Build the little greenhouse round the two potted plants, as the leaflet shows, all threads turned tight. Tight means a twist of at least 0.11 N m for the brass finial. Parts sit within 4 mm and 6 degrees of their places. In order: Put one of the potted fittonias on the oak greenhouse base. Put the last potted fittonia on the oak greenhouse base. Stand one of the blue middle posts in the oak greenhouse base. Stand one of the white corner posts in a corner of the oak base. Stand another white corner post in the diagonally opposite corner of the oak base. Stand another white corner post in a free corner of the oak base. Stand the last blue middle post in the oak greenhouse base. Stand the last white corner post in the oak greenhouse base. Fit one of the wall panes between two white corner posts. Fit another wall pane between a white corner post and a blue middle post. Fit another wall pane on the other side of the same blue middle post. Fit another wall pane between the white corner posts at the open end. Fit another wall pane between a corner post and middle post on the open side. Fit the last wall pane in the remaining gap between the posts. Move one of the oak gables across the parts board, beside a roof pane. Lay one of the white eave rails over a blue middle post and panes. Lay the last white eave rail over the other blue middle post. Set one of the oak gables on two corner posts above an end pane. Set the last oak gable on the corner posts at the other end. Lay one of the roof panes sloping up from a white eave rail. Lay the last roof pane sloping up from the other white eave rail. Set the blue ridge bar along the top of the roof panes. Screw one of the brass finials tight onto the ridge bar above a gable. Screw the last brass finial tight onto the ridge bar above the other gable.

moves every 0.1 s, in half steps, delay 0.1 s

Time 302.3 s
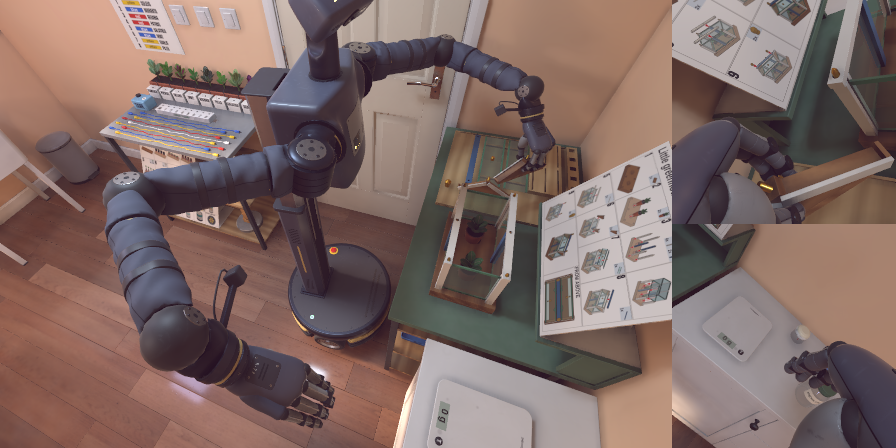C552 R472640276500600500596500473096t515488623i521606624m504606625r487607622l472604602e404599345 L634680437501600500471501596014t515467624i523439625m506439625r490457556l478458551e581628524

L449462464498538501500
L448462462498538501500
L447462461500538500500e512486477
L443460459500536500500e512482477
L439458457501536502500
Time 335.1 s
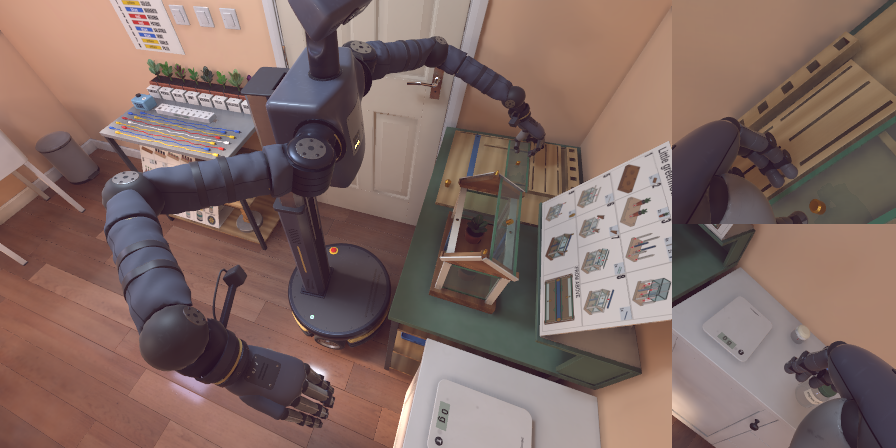C552 R472640277500600500596500473096t515488623i521606624m504606625r487607622l472604602e404598345 L663709486500600500408500539028t515475624i524432625m506432625r490460566l478461560e576632530

Le512470493
Le509468492
Le511476491
Le510472490
Le511476488
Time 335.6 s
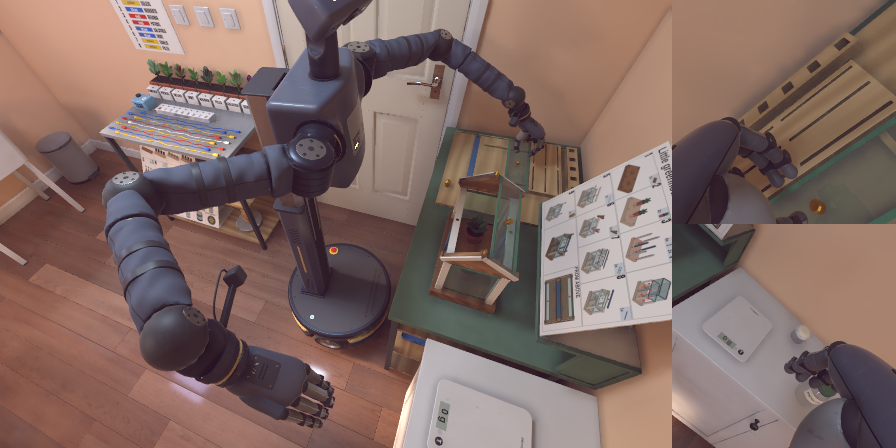C552 R472640276500600500596500473096t515488623i521606624m504606625r487607622l472604602e404598345 L663709485500600500408500539028t515475624i524432625m506432625r490460566l478461560e578626529

hold
hold
hold
L500514500500498500500
L498530501
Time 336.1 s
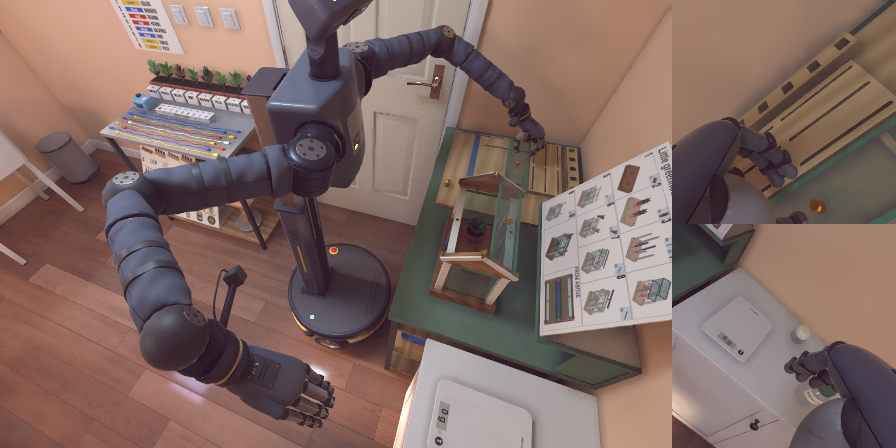C552 R472640276500600500596500473096t515488623i521606624m504606625r487607622l472604602e404598345 L663709486500600500408500538028t515475624i524432625m506432625r490460566l478461560e579622527

L497542500
L497548500e506520482
L497544500e504518483
L500532500
L498518501
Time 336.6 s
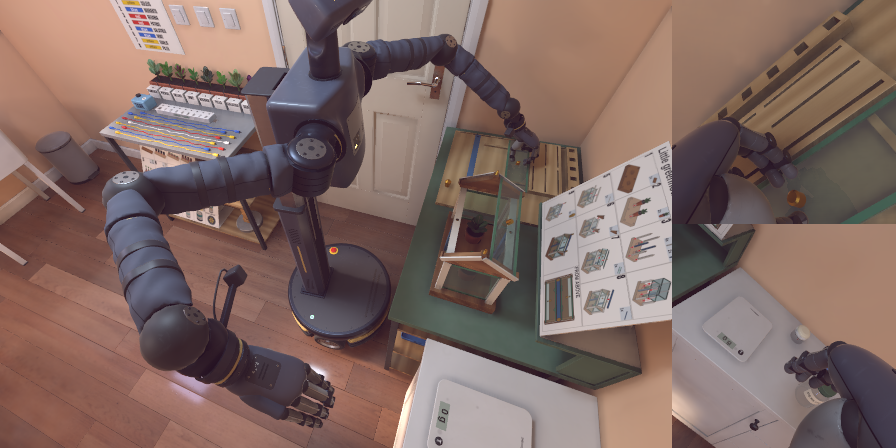C552 R472640276500600500596500473096t515488623i521606624m504606625r487607622l472604602e404598345 L663720486500600500407500538028t515475624i524432625m506432625r490460566l478461560e580627524

L500504500
hold
Lt500496500i500504500m500504500
Li500505500m500505500
Lt500495500i500505500m500505500
Lt500495500i500505500m500505500
